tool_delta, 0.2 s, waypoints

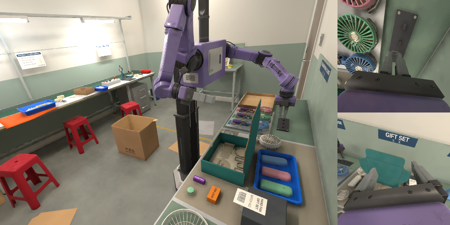R 143 233 597, 90 21 -38, -30 -34 -89, 94. L 647 499 894, 0 100 -1, 84 -1 -54, 14. Base. Camera 574, -4 41 91, 99 11 0

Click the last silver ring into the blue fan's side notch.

R500500500 L466450492501500500486 B500500500
